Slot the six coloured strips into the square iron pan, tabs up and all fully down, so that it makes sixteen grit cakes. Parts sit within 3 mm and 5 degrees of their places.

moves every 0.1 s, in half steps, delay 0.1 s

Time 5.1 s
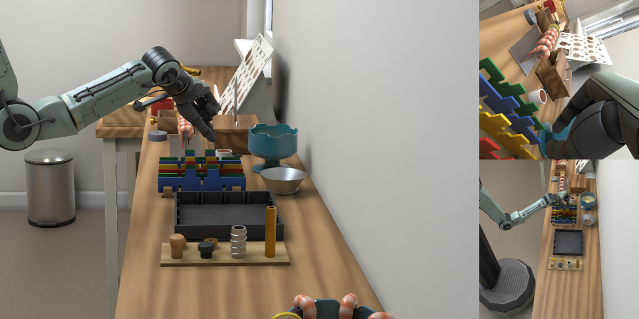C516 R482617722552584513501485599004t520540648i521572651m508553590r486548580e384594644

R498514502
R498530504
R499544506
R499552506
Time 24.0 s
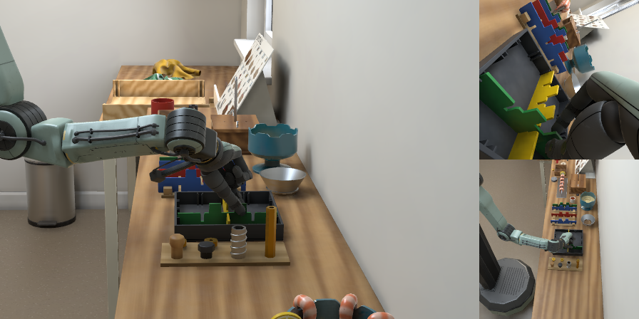C516 R500633637549586513503484599005t520539649i521572651m508553579r486550571e393592621

Rt500502500m500501505r500499506
Rm500501504
R500494502i500498500r500500502
R498486504m500500503
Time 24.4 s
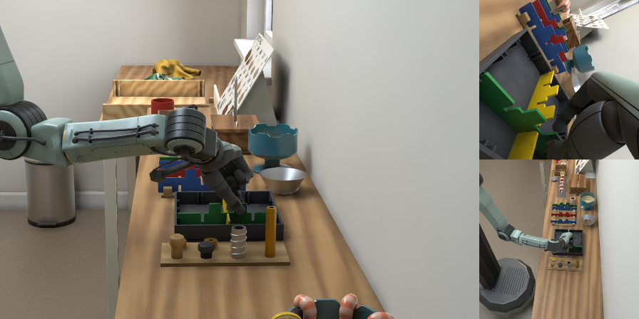C516 R500632637549586513503484599004t520540649i522573650m508553587r486548579e393592621

R495476515r500500501
R493464533
R490460557
R486462580
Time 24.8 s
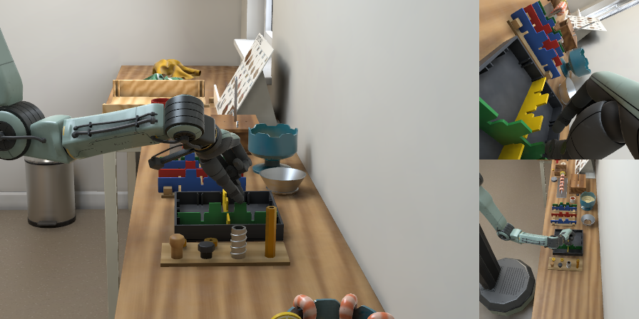C516 R499626642549586512503484599004t520540649i521573650m508553589r487548580e392592622

R483466594502498498500
R480472602
R480478604
R480482604
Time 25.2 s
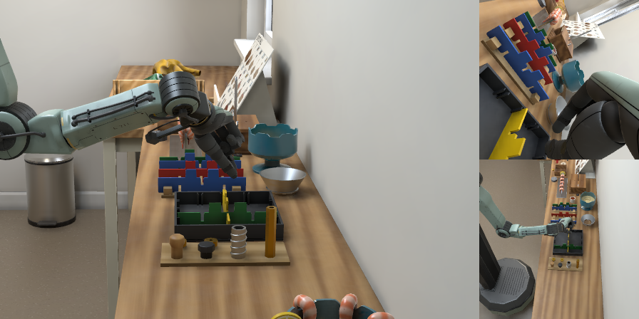C516 R494619666550586513502484599004t520540649i521573650m508553589r487548580e387594630

R478486605500500498500
R478486605
R480488606502498498500
R480492604
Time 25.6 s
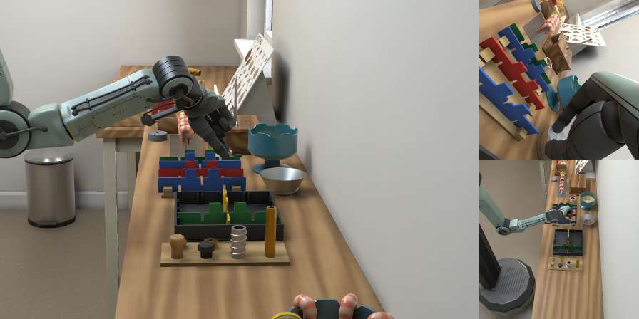C516 R490616690551585512502485599004t520540649i521573650m508553589r487548580e385595635

R480494604502498498500
R480496606
R478500607502498498500
R478502607
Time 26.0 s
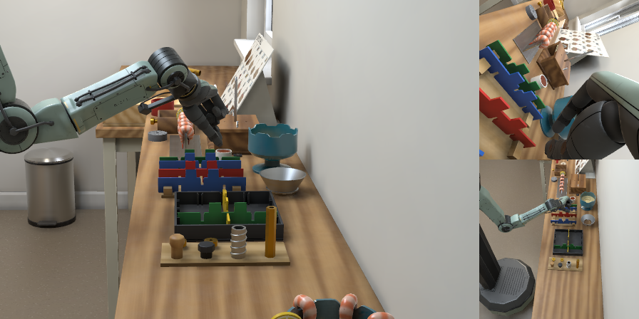C516 R486615710551585513501484599004t520540649i521573650m508553589r487548580e385594640

R480508604502500498500
R482514602
R483522588502498498500
R487530570
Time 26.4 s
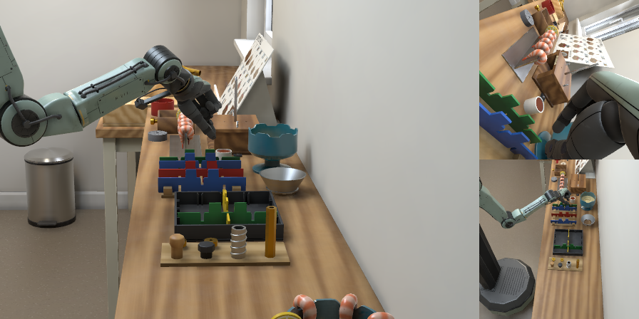C516 R482617733552584513501484599004t520540649i521573650m508553589r487548580e386593648

R492530545
R496526520
R498518504
R500508500
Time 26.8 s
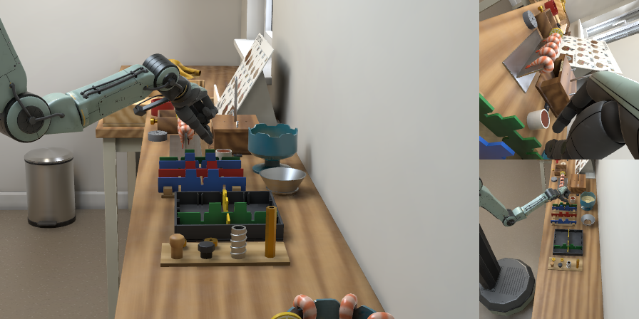C516 R480624742553584514500484599004t520540649i521573650m508553589r487548580e387592652

hold
hold
R502500498
R502506498
R504518498500502500500
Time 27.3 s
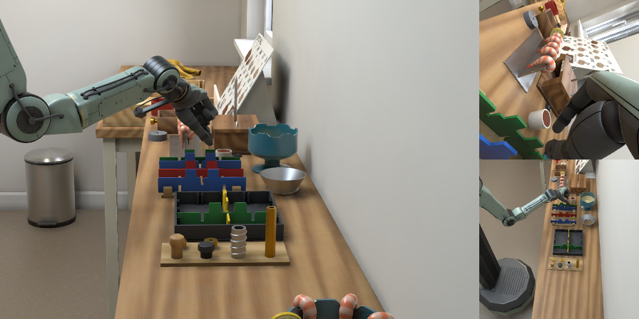C516 R480624741553584514500483599004t520540649i521573650m508553589r487548580e387592651

R506526497
R504528498
R502526498t500503500i500497500
R498522498t499505500i500495500
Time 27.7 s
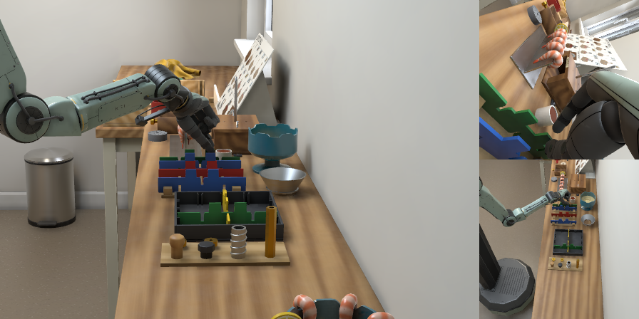C516 R481629741553584514501484599004t520540649i521573650m508553589r487548580e387592651

R498516500t500505500
Rt500505500i501495500
Rt500505500i501495500
Rt500504500i501495500
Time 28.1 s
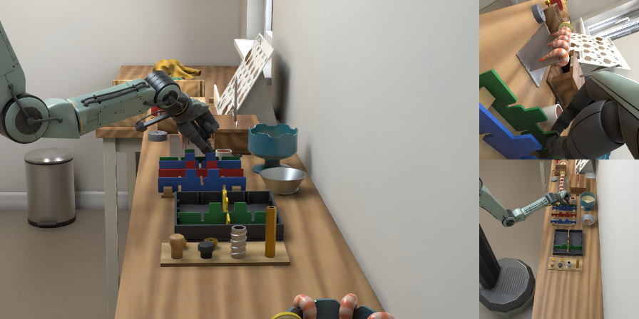C516 R481632741553584514501484599000t520546649i522567651m508553589r487548580e386592651

Rt500502499i500498499
Rt501506497i501493497m500500499r500501498
R500496500t501511496i501489496m500500496r500500496
R500490500t501512496i502489496
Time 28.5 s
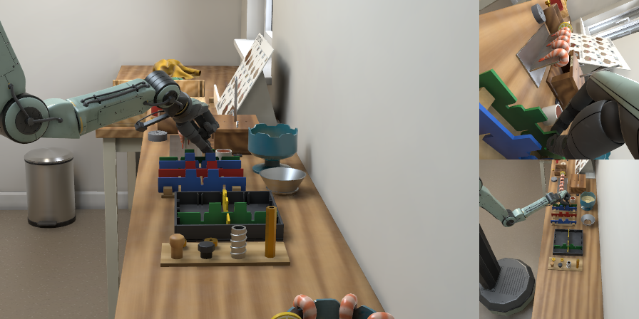C516 R481632741553584514501484599000t520546648i522565650m508553589r486549579e386592651

R500478500i502489496m500500496r500500496
R500466500m500500496r500500497
R500454500m500500496r500500497
R500442498m500500496r500501497
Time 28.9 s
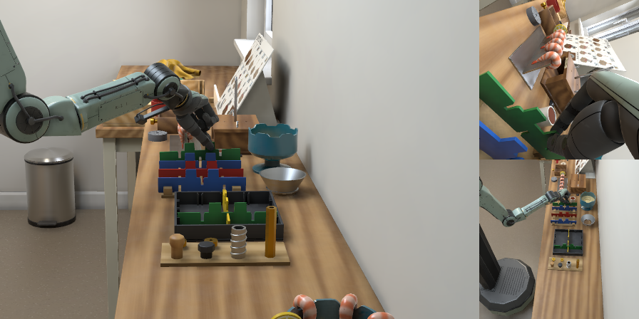C516 R481627741553584514501483599000t520547648i522565650m508553583r487548574e387592651

R500440500
R502450500m500500496r500501497
R500468500
R500486500m500500497r500501497
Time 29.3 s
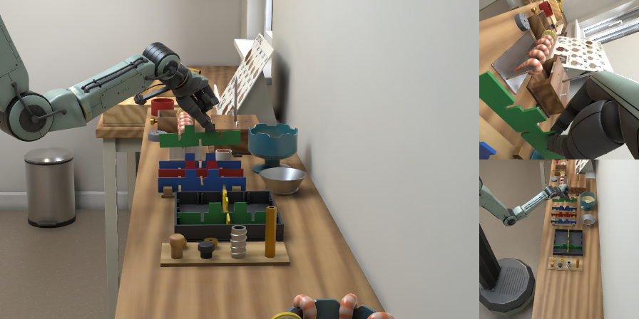C516 R481614741553584514501483599000t519547648i522565650m508553578r486550570e388591653

Rm500501498
hold
Rt502512496r500502499
R500496498
R502488496
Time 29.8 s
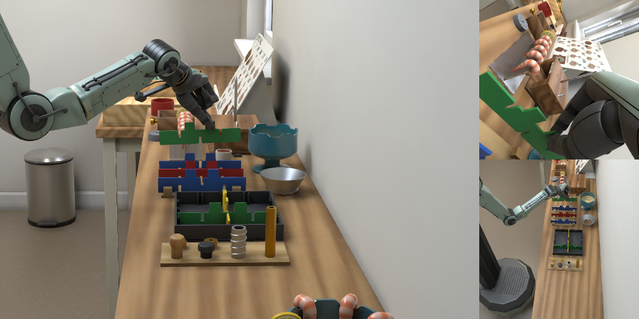C516 R481614741553584514501484599000t520547648i522565650m508554576r486552567e389591653

R504478483
R507470465
R512470442
R518474420
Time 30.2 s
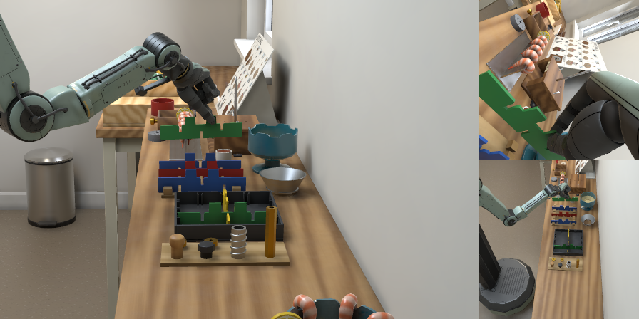C516 R482609736553584514501483599000t520547648i522565650m508554576r486552567e389591651

R521480405
R522488399500502502500
R522494397498502504500
R524498397
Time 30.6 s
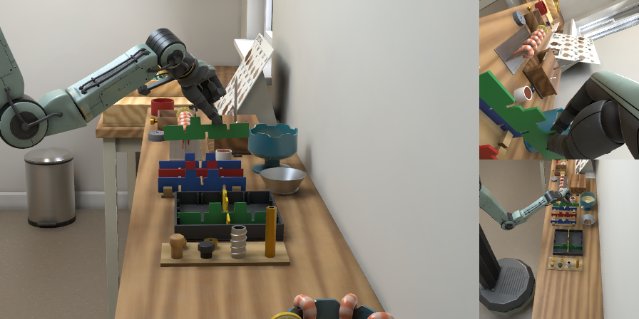C516 R487605712552584514501483599000t520547648i522565650m508554576r486552567e388593643

R524502397
R524506397500500502500
R524510397
R524514397498502504500
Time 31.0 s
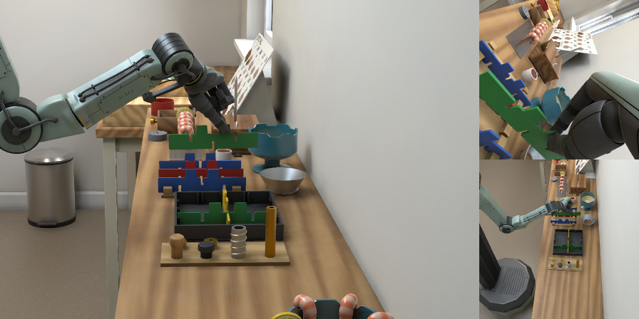C516 R492606690551585514501482598000t520547648i522565650m508554576r486552567e389593636

R522520399498502504500
R523524403
R518530416
R514534434
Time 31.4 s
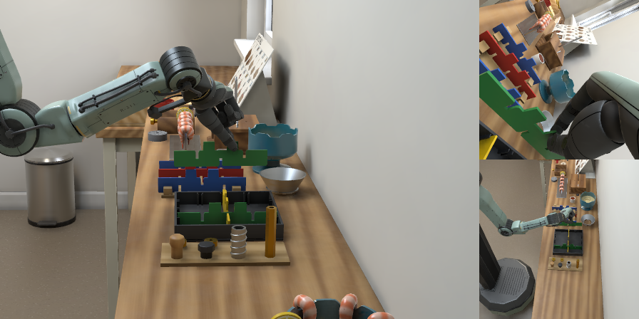C516 R496610671550585514502483598000t520547648i522565650m508554576r486552567e390593631

R510532459
R506526479
R501516494
hold
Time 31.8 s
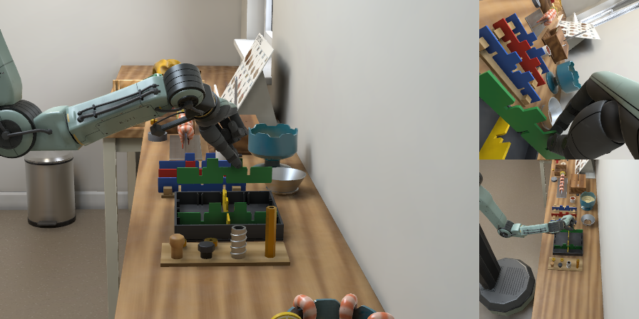C516 R498617663550586514502483598000t520547648i522565650m508554576r486552567e390593628

hold
hold
R500512500
R502524502500500502500
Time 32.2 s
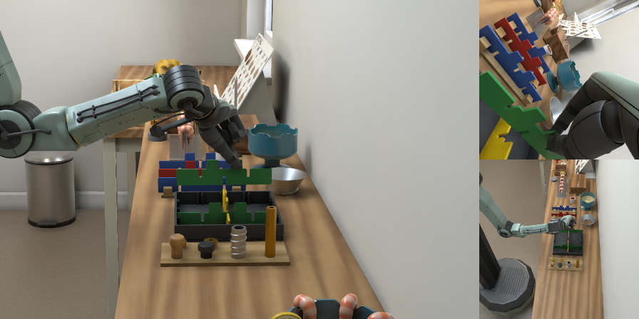C516 R498618663550586513502483599000t520547648i522565650m508554576r486552567e390593629

R502530502
R502530502
R500528500
R500522500
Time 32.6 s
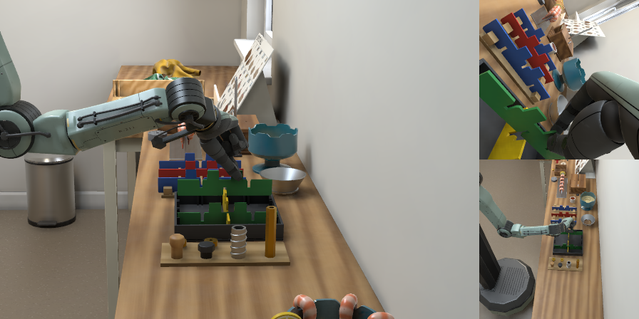C516 R498625663549586514502483599000t520547648i522565650m508554576r486552567e389593629

R500522498
R498524498
R498524500
R500522500
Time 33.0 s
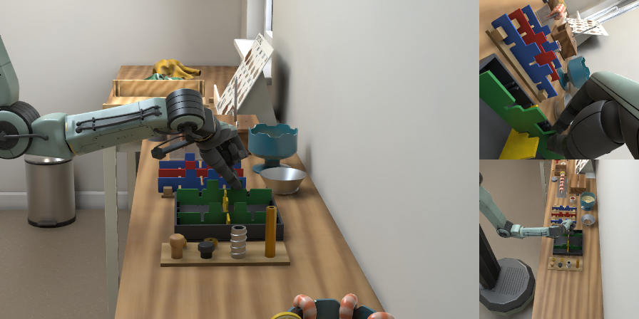C516 R498630663549586514502483599000t520547648i522565650m508554576r486552567e388594629

R500518500
R500514498
R498508500
hold
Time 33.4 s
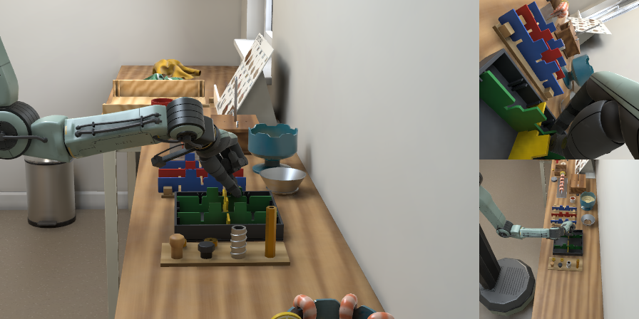C516 R498633663549586514502483599000t520547648i522565650m508554576r486552567e388594629

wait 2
Rt501506498i501495498
R500500500t501500500i500499500
Rt500499500i500501500
Rt500499500
Rt500499500i500501500
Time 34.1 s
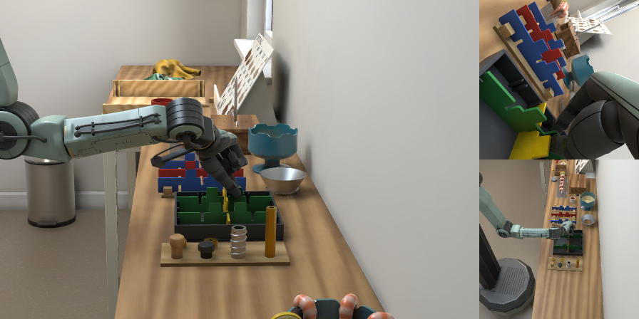C516 R498633663549586514502483599000t519546648i522566650m508554576r486552567e388594629

Rt500499500i500501500
Rt500495500i499505500m500500501r500500501
Ri499505500m500501504r500498505
Rm500498508r500499506
Rm500499505r500499506
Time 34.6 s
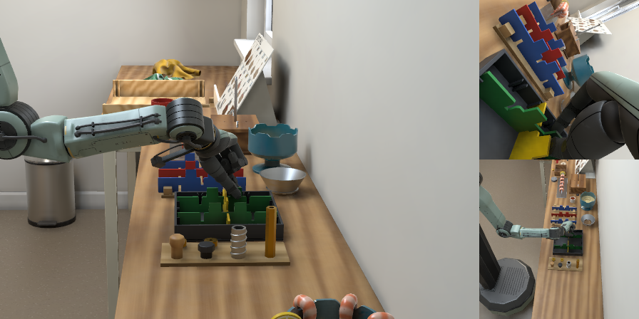C516 R498633663549586514502483599002t519541648i521571650m508554578r486551570e388594629

R500494500i500501500m500499507r500499506
R498486502m499500506r500498505
R495476515m499500506r500498505
R487466531
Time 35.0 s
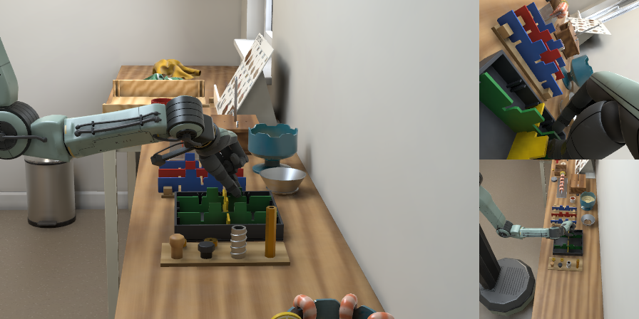C516 R497631664549586514502483599003t519540648i521572650m508553587r487549578e388594629

R477460553500498498500
R467460576500498496500
R465466590
R461476594500500498500
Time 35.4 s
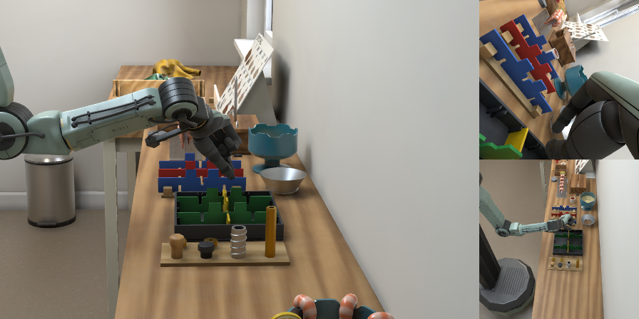C516 R493623674550585513502484599003t519540648i521572650m508553589r487548580e384595631

R464490586502500496500
R471504571
R481516548
R490518523
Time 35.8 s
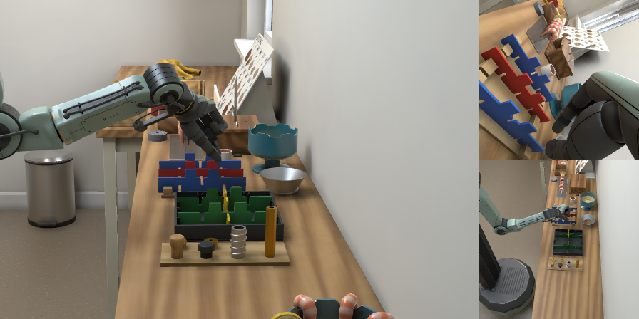C516 R486621693552584513502484599003t519540648i521572650m508553589r487548580e379596635

R497516508
hold
hold
R500500498
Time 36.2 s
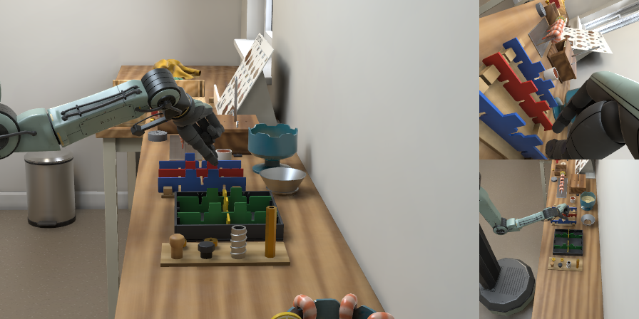C516 R484624696552584514501483599003t519540648i521572650m508553589r487548580e378596635

hold
R498506500
R498516500498500498500
R498526500
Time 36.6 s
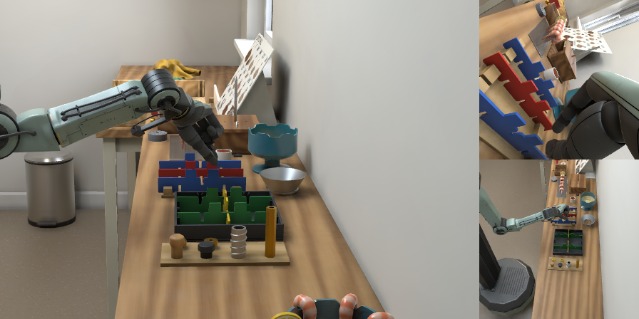C516 R484625696552584514501483599003t519540648i521572650m508553589r487548580e377596635

R498528498
R498526498t500503500i500496500
R500522500t500504500i500495500
R500516500t500504500i500494500
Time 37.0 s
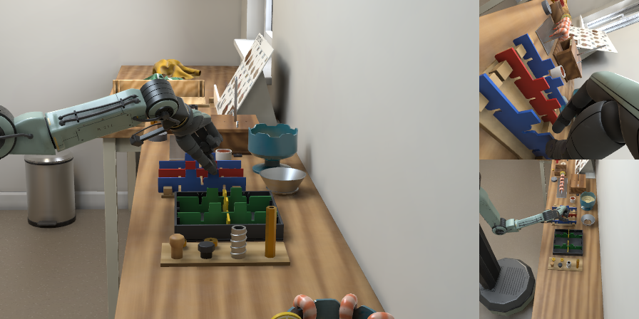C516 R484630696553584513501484599002t519541648i521572650m508553589r487548580e376596635

Rt500504500i501494500
Rt500504500i501494500
Rt500504500
Rt500502499i500496498
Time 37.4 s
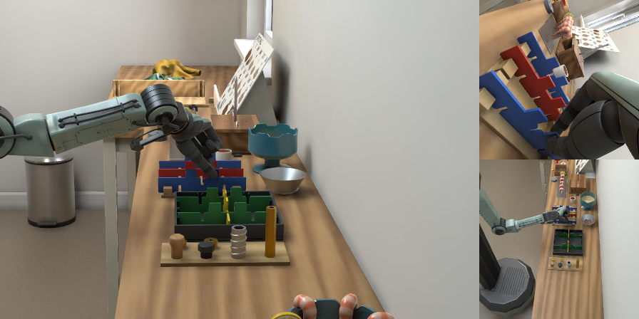C516 R484632696553584513501484599000t519545649i522565651m507553589r487548580e376596635

Rt501506498i501492497m500500498r500500498
R502496500t501511496i502488495m501500496r500500496
R502490500t501512496
R500478500i502488496m500500496r500500496
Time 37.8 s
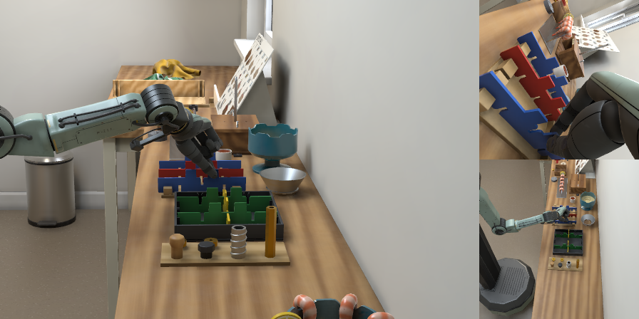C516 R484632696553584513501484599000t519545648i522564650m508553587r487548578e376596635

R500466500m500500496r500500497
R500454500t502511496m500500496r500500497
R500442502m500500496r500501497
R500442500
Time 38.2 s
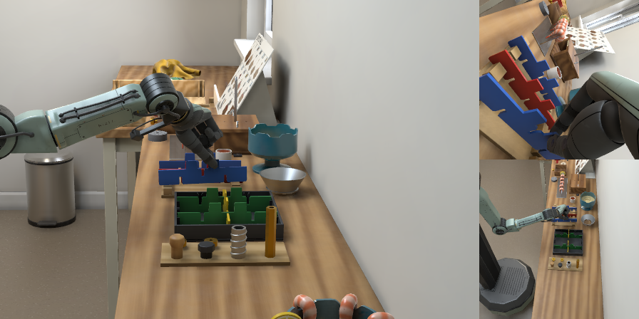C516 R484623696553584513501484599000t519546648i522563650m508553582r487549573e377596635

R500452500m500500496r500501497
R500468500
R500486500m500501497r500501497
R500496500
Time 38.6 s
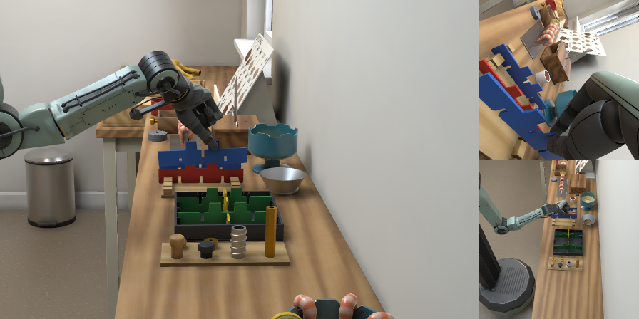C516 R484614696553584513501484599000t519546648i522563650m508553577r486550570e379596636

hold
Rm500500499r500501499
R500496498
R502488496
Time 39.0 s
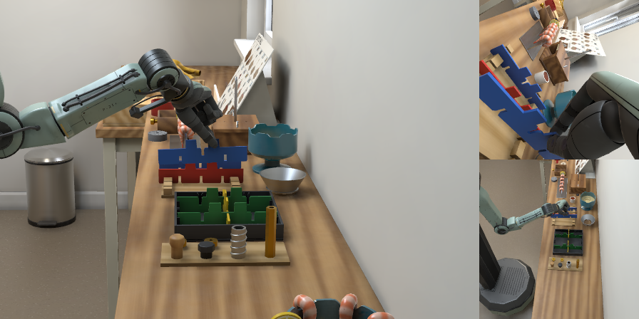C516 R484614696553584513501484599000t519546648i522563650m508554576r486551568e379596636

R507482485500504500500
R513480471500510502500
R516482462500520502500
R516486462500530500500
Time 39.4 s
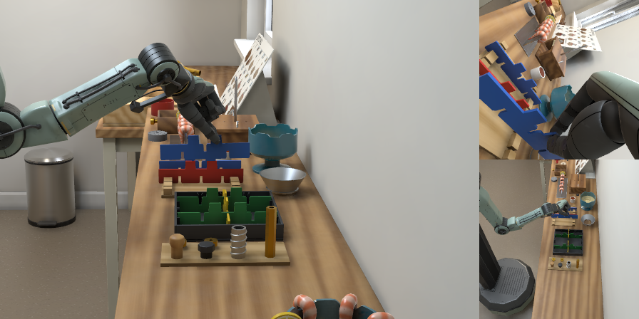C516 R486610690553584509509484598000t519546648i522563650m508554576r486551568e380596635

R515494466500536500500
R513496471500538500500
R515496470500538500500
R515498470500538500500
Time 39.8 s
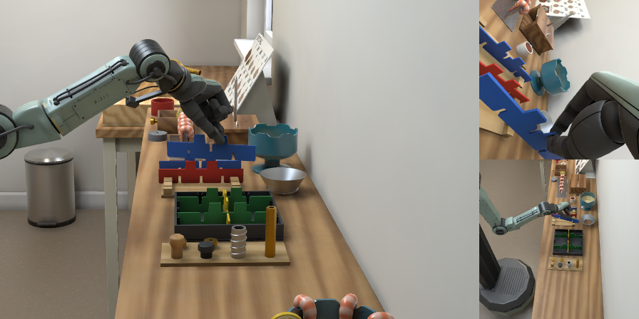C516 R489609683553585496533484593000t519546648i522563650m508554576r486551568e377596635

R515500468500538500500
R517500466500538500500
R517498468500538500500
R517500468500538500500
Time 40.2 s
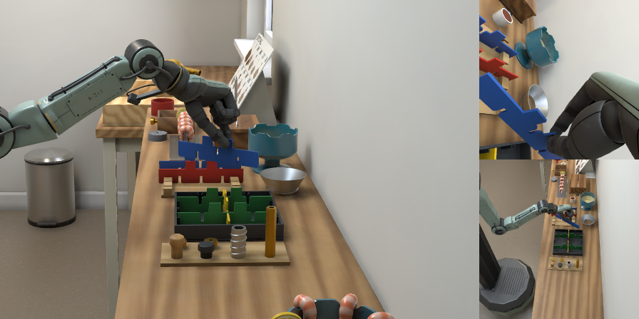C516 R493609675548585480561483577000t519546648i522563650m508554576r486551568e375597635

R519502466500538500500
R519502466500536500500
R519502466500536500500
R519504464498538500500
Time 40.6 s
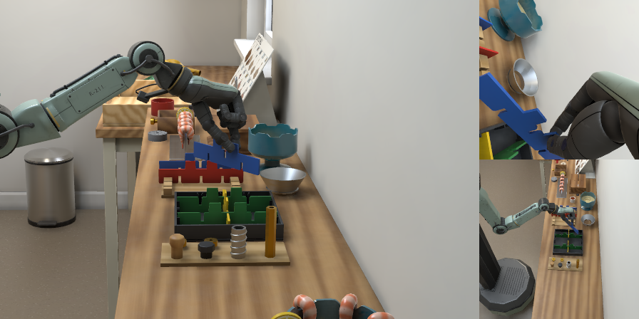C516 R497609667542585469578483560000t519546648i522563650m508554576r486551568e376596636

R517506466498538500500
R517504468500538500500
R517506468500538500500
R519506468500538500500
